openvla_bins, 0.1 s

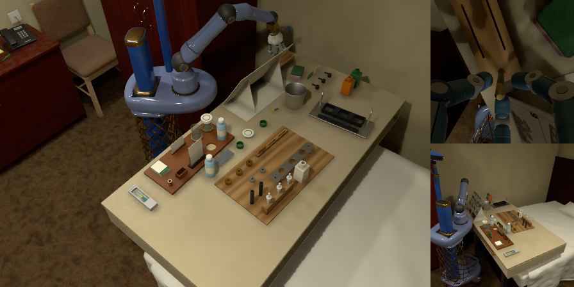R 376 -548 2275, 27 55 79, -5 83 -56, 24, tips 0 -20 147, 17 10 147, -17 10 147. Base. Camera 2332, -5 -67 -74

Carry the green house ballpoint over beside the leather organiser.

128 128 128 128 128 128 22 128 128 128 128 128 128 128 128 128 128 128 128
